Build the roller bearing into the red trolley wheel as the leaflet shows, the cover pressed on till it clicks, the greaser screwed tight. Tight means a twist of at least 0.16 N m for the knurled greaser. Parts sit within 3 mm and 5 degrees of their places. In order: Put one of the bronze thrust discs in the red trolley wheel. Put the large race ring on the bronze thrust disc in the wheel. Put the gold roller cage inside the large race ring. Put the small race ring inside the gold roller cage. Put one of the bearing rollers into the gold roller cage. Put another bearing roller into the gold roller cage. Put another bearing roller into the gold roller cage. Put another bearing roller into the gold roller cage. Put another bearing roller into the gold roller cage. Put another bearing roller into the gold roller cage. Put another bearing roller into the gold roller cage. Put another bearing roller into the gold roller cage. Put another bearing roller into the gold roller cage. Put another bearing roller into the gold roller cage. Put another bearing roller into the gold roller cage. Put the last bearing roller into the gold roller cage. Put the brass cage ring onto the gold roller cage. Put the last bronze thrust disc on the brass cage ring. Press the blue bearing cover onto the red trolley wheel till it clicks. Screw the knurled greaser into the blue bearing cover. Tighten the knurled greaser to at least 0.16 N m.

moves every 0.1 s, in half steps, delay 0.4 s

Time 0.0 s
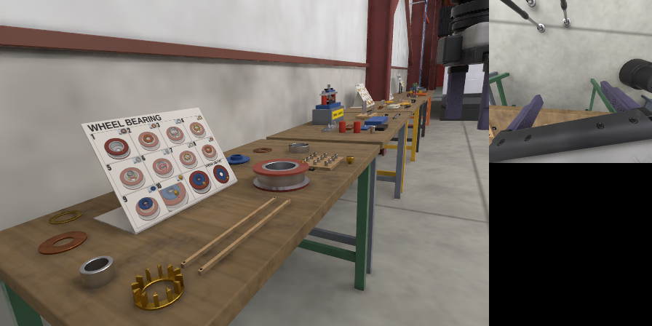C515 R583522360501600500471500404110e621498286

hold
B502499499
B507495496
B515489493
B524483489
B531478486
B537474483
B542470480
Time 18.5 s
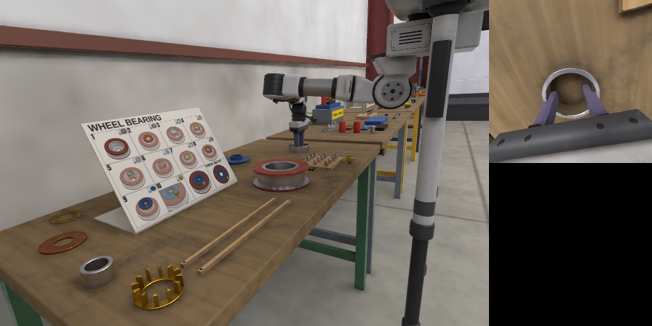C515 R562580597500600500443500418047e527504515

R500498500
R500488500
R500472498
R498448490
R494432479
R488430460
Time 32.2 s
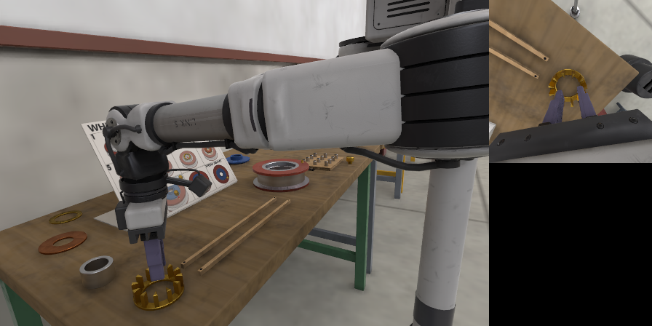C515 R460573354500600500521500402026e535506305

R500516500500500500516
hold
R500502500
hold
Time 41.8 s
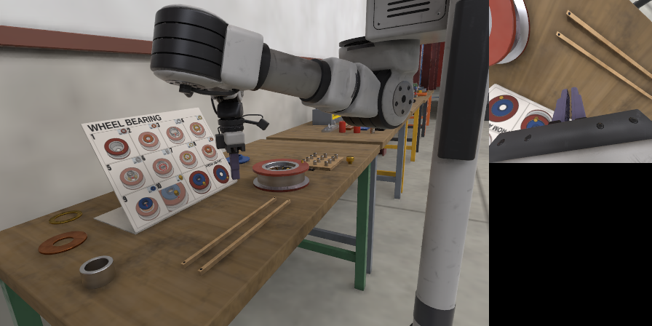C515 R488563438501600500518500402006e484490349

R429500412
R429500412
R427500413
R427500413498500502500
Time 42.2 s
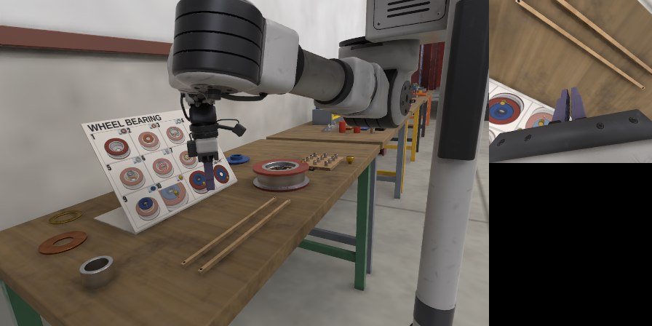C515 R473563420501600500518500402006e494492333

R430500414
R430502414
R429504412
R430510414
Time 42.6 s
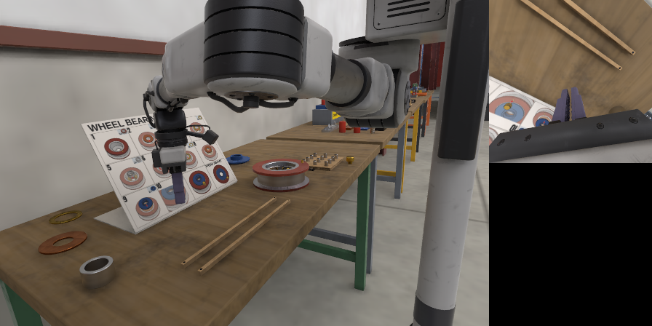C515 R458563402501600500518500402006e503494324

R430516416
R438524425
R456534446
R473536469
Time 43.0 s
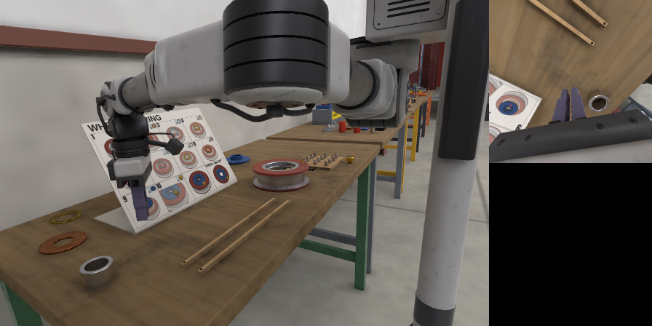C515 R444564386500600500518500402006e507497320

R487520488
hold
R500500500
hold
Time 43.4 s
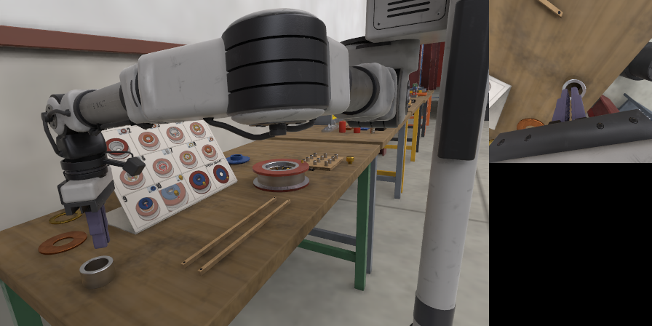C515 R431568369501600501518500402006e506501320

R498504500
R495516505
R493530506
R495534503
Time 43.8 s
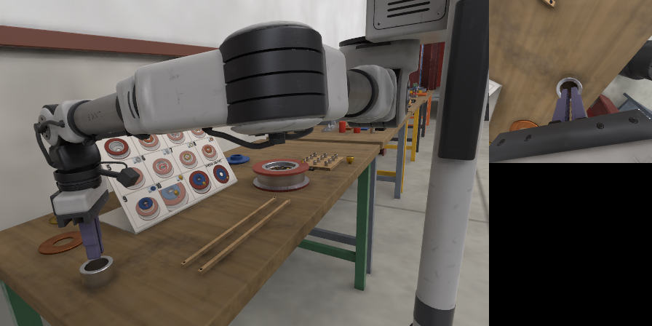C515 R429572367500600500518500402006e506502320

R496530501
R500522500
R500514500500500500513
R500506500
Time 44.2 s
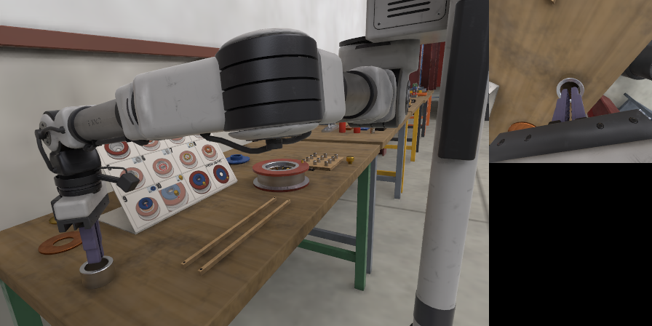C515 R428575367500600500518500402006e504504321

hold
hold
hold
hold
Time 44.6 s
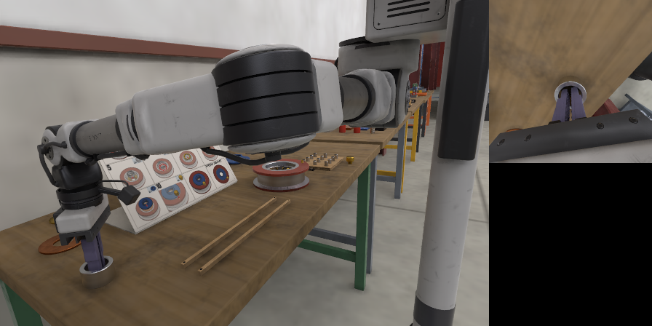C515 R427580367500600500518500402006e504507321

R500496500
R500488500
R503472504
R508446511
R517428521
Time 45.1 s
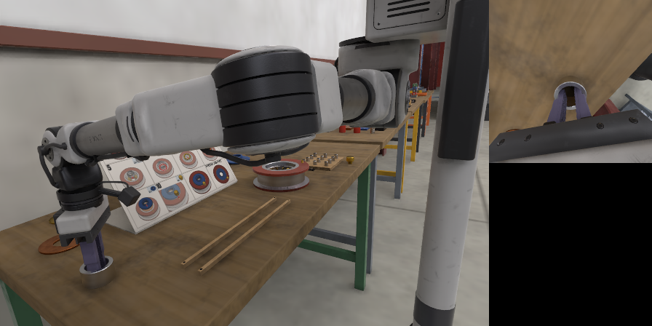C515 R427580367500600500518500402016e504507321

R532430536
R548442556
R559456572
R568468582
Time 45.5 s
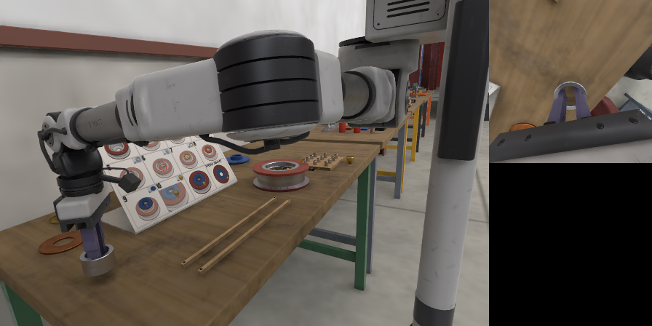C515 R429573369500600500518500402016e504504321

R573482587
R574490591
R576496591502500500500
R575498589
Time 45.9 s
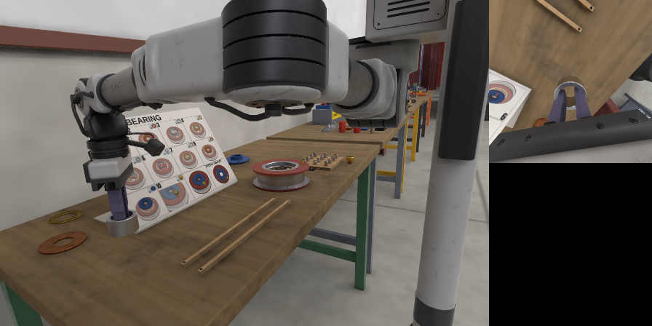C515 R439561381500600500518500402016e506496321

R573500589
R574500591
R574498591
R575498589
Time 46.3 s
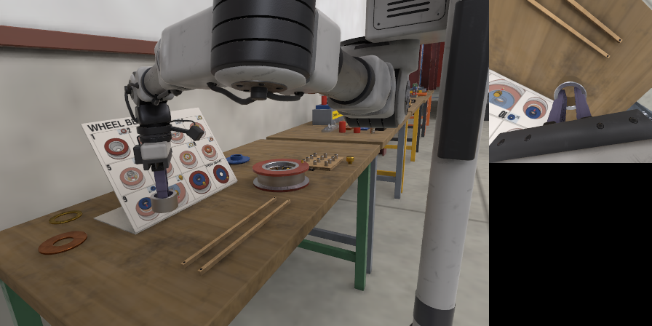C515 R455560400500600500518500402016e504492323

R575498589
R575498589
R575498589502500498500
R573498589
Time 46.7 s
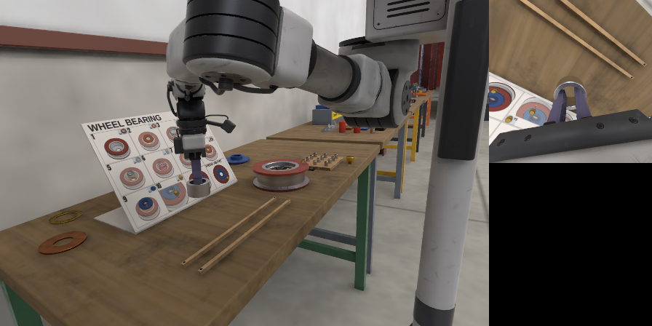C515 R470559418499600500518500402016e497490331

R573498589502500500500
R573498589
R575498589
R575498589
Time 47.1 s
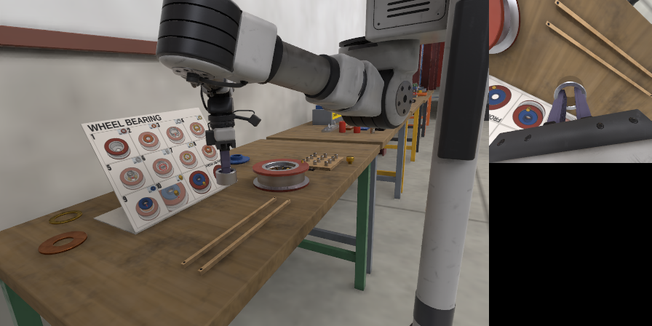C515 R486559437500600500518500402016e487487346

R575500589
R575500589
R575500589
R570504586502500500500
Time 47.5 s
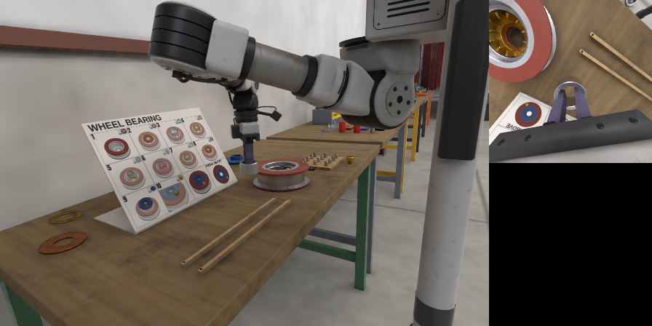C515 R501559456500600500519500402016e478484367

R563514577
R551520559
R527526531
R508524509
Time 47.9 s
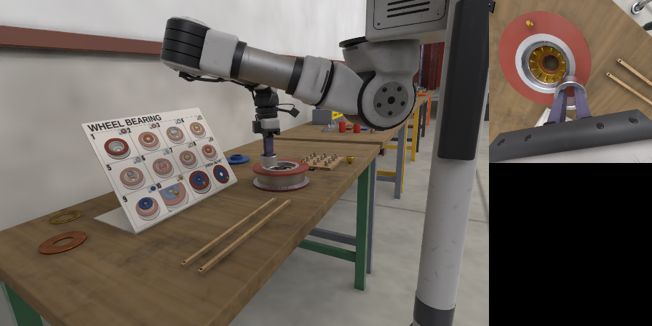C515 R517560475500600499519499402016e475483393

R498514500
hold
hold
R500498498
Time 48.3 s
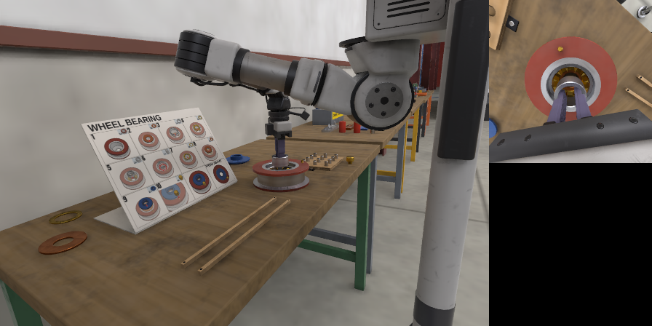C515 R526564485500600500519500402017e477485411

R500500498
R500504500498500500500
R500508500
R500510500
R500508500
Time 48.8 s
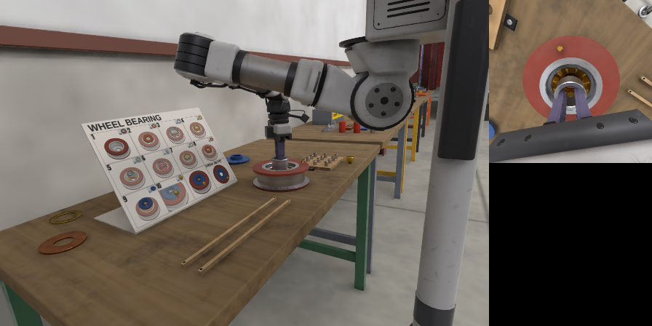C515 R525566485500600500519500402016e476486412

R500508500
R500510500
R500510500
R502510500
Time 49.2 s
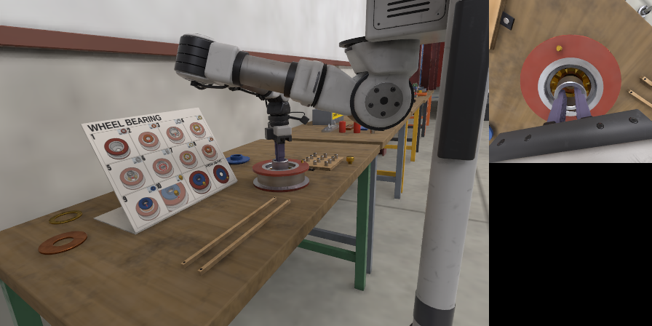C515 R525568485500600499519499402016e476487412

R502510500
R500508500
R500508500
R500510500
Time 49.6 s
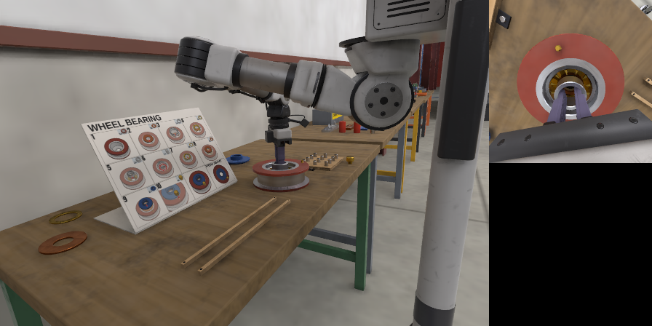C515 R525570485500600499519499402016e476488413

R500510500
R500510500
R500508500
R500508498
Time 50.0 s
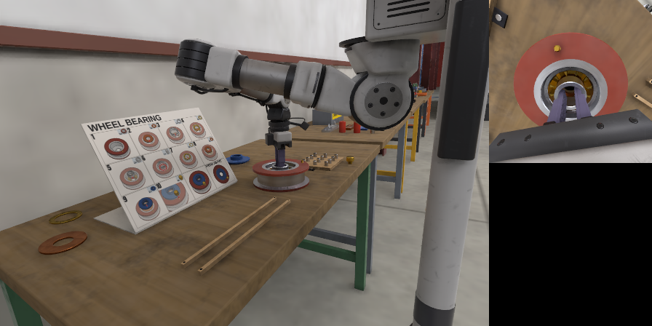C515 R525572485500600499519499402016e476490413

R500506498
R500504500
hold
hold
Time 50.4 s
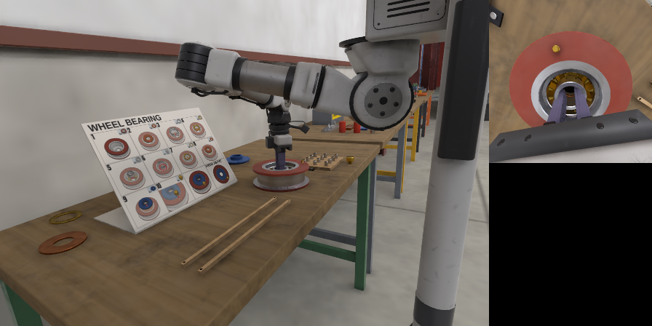C515 R526575485500600499519499402016e476491414

hold
R500502500502500500492
hold
hold
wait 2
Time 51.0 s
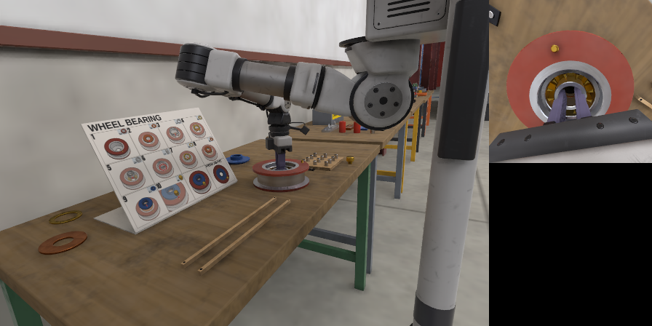C515 R525576484500600499519499402016e476491414

hold
hold
R500490500
R500476500
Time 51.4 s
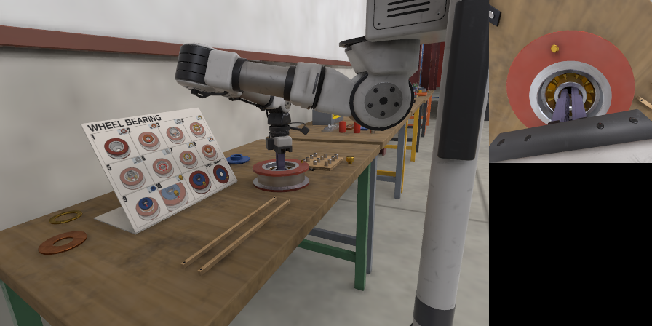C515 R525576485500600499519500402007e475491414

R500464500
R500458500500500500516
R511460516500504500500
R526464540500508500500
R544474565500510500500
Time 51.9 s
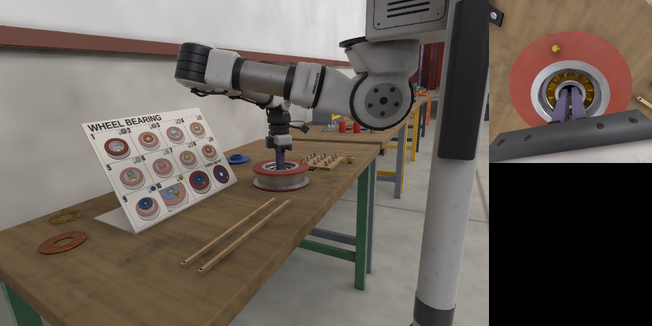C515 R525574485500600500519500402007e476490413

R553484581500512500500
R559492590500514500500
R560496592500514500500
R560502592502514500500
